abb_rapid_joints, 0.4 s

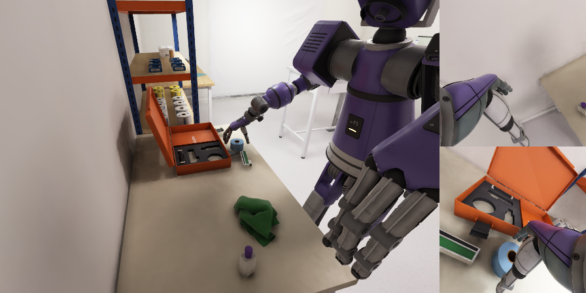R joints -47 43 30 117 28 -40 37, 216 -475 41, 0 -1 -100, 91 -42 0, 96, tips 15 -11 123, 21 103 125, 4 106 126, -12 106 122. L joints 66 60 -18 108 64 -102 25, 461 345 412, 0 0 -100, -100 0 0, 96, tips 15 12 123, 21 -106 124, 4 -106 125, -13 -107 122. Torso joints 526. Base. Camera 675 431 599, -32 -80 -50, -93 38 -1
T_ROB_R: MoveAbsJ [-46.6,42.7,30.2,117.1,28.3,-39.9,36.9], vmax, fine, tool0;
T_ROB_R: g_MoveTo 96.0;
T_ROB_R: Set_thumb [15.1,-11.5,123.2];
T_ROB_R: Set_index [21.4,102.8,125.2];
T_ROB_R: Set_middle [3.8,105.7,125.6];
T_ROB_R: Set_ring [-12.3,105.6,121.7];
T_ROB_L: MoveAbsJ [66.3,59.6,-17.7,108.0,63.5,-101.5,24.9], vmax, fine, tool0;
T_ROB_L: g_MoveTo 96.0;
T_ROB_L: Set_thumb [15.0,12.0,123.1];
T_ROB_L: Set_index [21.1,-105.7,124.2];
T_ROB_L: Set_middle [4.0,-106.2,125.3];
T_ROB_L: Set_ring [-12.6,-106.9,121.5];
Set_torso [525.9];
Set_base [0.0,0.0,0.0];

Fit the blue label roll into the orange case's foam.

T_ROB_R: MoveAbsJ [-46.1,42.5,29.5,116.6,27.9,-39.5,36.9], vmax, fine, tool0;
T_ROB_R: g_MoveTo 91.0;
T_ROB_R: Set_thumb [15.1,-2.5,124.2];
T_ROB_R: Set_index [21.4,98.8,125.2];
T_ROB_R: Set_middle [3.8,100.7,125.6];
T_ROB_R: Set_ring [-12.3,100.6,121.7];
Set_base [0.1,0.0,0.0];
